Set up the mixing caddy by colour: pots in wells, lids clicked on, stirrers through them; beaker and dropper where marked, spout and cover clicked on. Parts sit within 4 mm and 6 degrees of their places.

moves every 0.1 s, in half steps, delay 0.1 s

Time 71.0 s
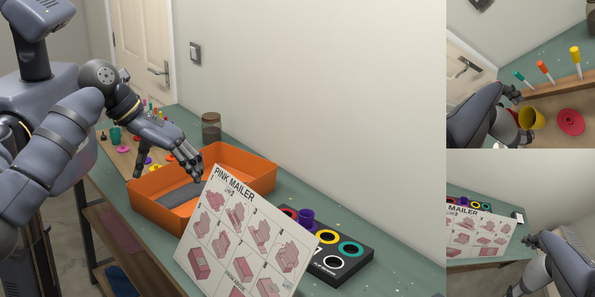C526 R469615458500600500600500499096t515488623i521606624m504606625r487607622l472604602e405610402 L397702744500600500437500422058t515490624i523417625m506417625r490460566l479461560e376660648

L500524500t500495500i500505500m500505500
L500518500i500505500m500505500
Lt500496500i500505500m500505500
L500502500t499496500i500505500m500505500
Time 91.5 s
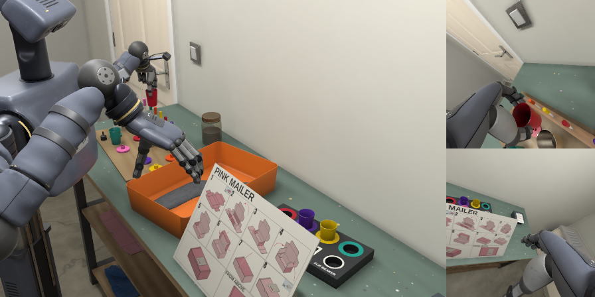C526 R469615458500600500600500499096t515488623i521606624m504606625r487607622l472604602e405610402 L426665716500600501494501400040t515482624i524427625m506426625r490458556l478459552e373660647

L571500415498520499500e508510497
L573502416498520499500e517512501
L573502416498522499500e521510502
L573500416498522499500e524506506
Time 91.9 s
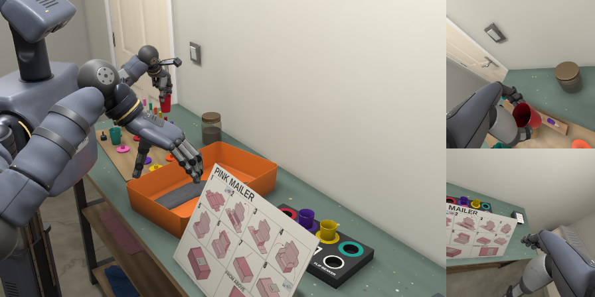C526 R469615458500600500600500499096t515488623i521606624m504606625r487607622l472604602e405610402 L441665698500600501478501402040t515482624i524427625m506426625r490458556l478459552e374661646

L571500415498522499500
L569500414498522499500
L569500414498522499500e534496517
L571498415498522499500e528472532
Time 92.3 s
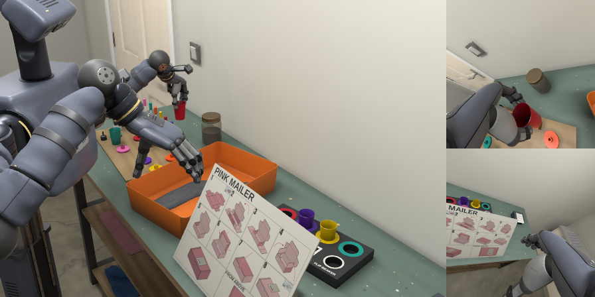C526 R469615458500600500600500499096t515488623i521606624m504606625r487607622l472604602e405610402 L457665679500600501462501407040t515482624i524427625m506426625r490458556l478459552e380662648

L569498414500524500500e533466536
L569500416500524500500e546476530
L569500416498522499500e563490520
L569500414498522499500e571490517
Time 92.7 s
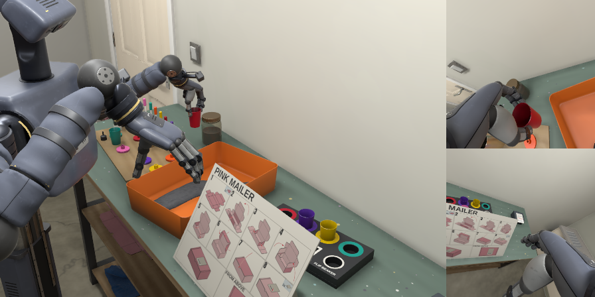C526 R469615458500600500600500499096t515488623i521606624m504606625r487607622l472604602e405610402 L472665661500600501447501415040t515482624i524427625m506426625r490458556l478459552e388657655

L570498413498522499500e574478521
L567498414498522499500
L567498414498522499500
L570500413498522499500
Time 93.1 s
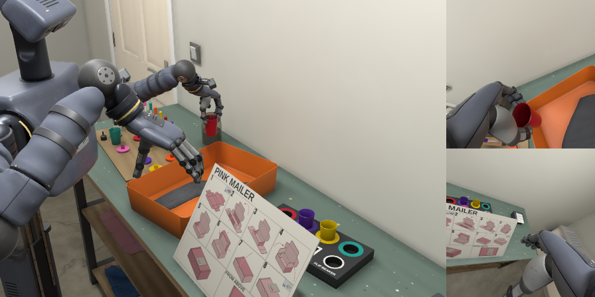C526 R469615458500600500600500499096t515488623i521606624m504606625r487607622l472604602e405610402 L487665642500600501434500425040t515482624i524427625m506426625r490458556l478459552e405652659

L570500413498522499500e587424520
L567498414499522497500e585400519
L552498433499516497500
L535498454498510499500e549420503
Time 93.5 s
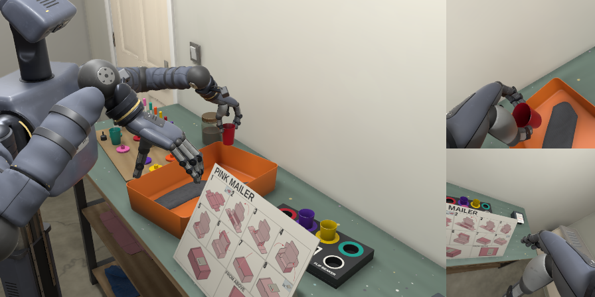C526 R469615458500600500600500498096t515488623i521606624m504606625r487607622l472604602e405610402 L502665623500600501423501437040t515482624i524427625m506426625r490458556l478459552e424635664

L524498469498508499500e535456495
L523498471498508499500e532508487
L524502469498508499500e534548477
L537502455498510499500e548578460
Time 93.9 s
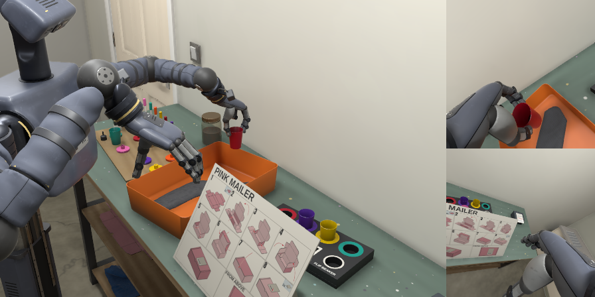C526 R469615458500600500600500499096t515488623i521606624m504606625r487607622l472604602e405610402 L507665616500600500419500441040t515482624i524427625m506426625r490458556l478459552e433625663

L553504431498516499500t499489499r500499499l500499499e569590436
L565508415498520499500e579578423
L567512409500520500500
L566516411501520498500
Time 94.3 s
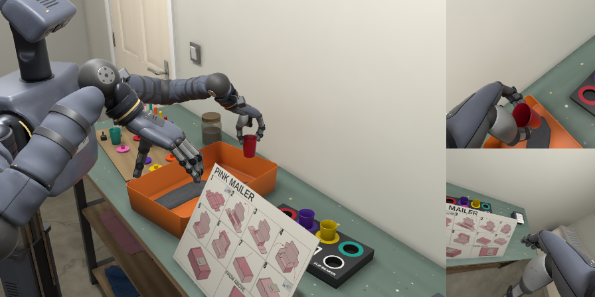C526 R469615458500600500600500499096t515488623i521606624m504606625r487607622l472604602e406610402 L519666601500600499413500451040t514482624i524427625m506426625r490457556l478458551e446642651

L563522414501518498500t502488498
L561534419499518497500
L559544423499518497500
L554558430500518500500
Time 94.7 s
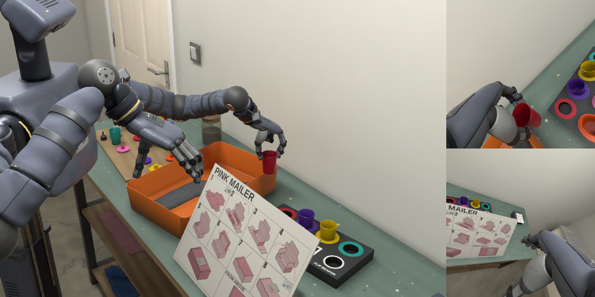C526 R469615458500600500600500499096t515488623i521606624m504606625r487607622l472604602e405610402 L533672583500600500407500464040t515482624i524427625m506426625r490457556l478458551e460651634

L546572437500516500500
L535580454499514497500
L521578472499512497500
L509568489498510499500
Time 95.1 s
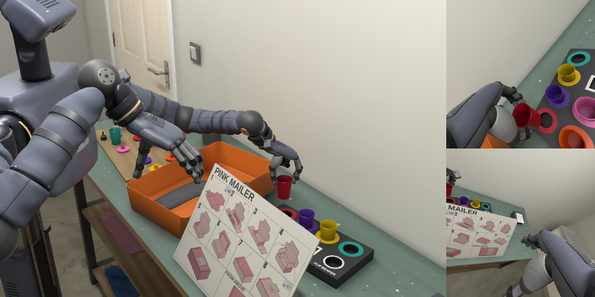C526 R469615458500600500600500499096t515488623i521606624m504606625r487607622l472604602e405610402 L543687570500600501403500476040t515482624i524427625m506426625r490457556l478458551e464656622

L503554499498506499500e490510502
L502532501
L499514502498502499500
hold
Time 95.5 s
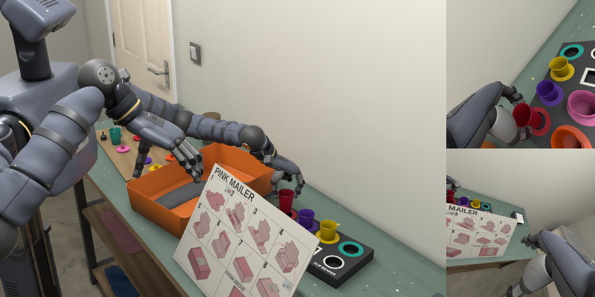C526 R469615458500600500600500499096t515488623i521606624m504606625r487607622l472604602e405610402 L543697569500600500402500480040t515482624i524427625m506426625r490457556l478458551e462659621

hold
hold
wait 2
L502500501
hold
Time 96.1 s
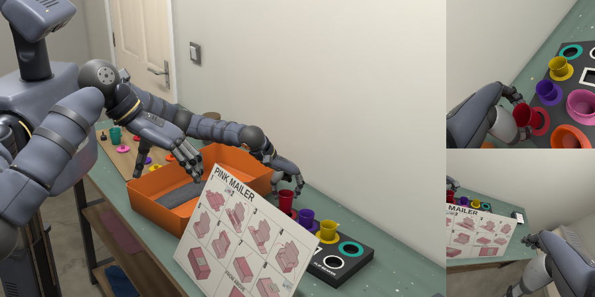C526 R469615458500600500600500499096t515488623i521606624m504606625r487607622l472604602e405610402 L543697569501600499402500481040t515482624i524427625m506426625r490457556l478458551e462659622

hold
hold
Le497510492
Le489528480
Le483540469
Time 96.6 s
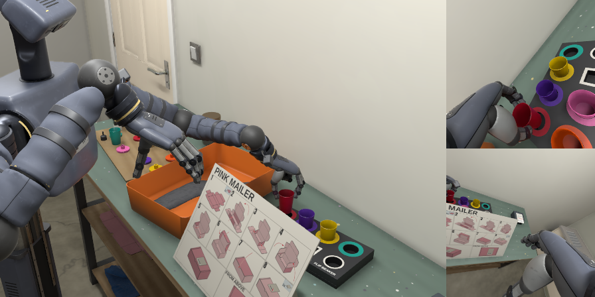C526 R469615458500600500600500499096t515488623i521606624m504606625r487607622l472604602e405610402 L544697569501600499402500480040t515482624i524427625m506426625r490457556l478458551e462660621

Le480544461
Le479542458
Le480540455
R500500500 Le482534455
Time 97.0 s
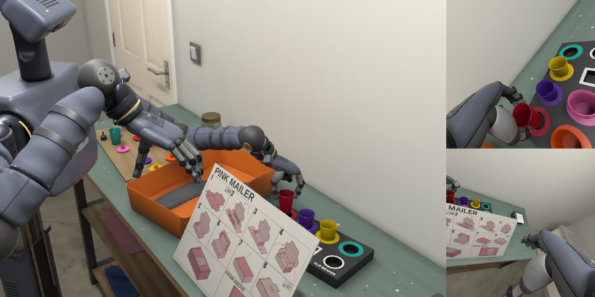C526 R469615458500600500600500499096t515488623i521606624m504606625r487607622l472604602e405610402 L544697569500600499402500481040t515482624i524427625m506426625r490457556l478458551e458669614

L499500502
hold
hold
hold
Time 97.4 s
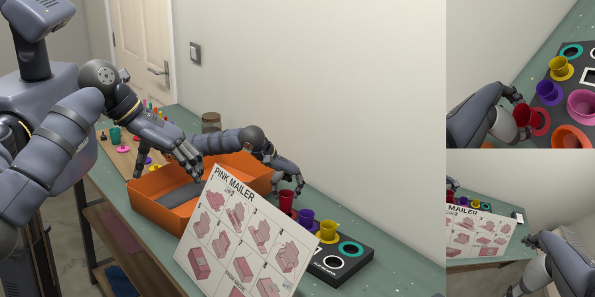C526 R469615458500600500600500499096t515488623i521606624m504606625r487607622l472604602e405610402 L543697569500600499402500481040t515482624i524427625m506426625r490457556l478458551e455674608

L501506498
L502514496
L500518496
L499520497
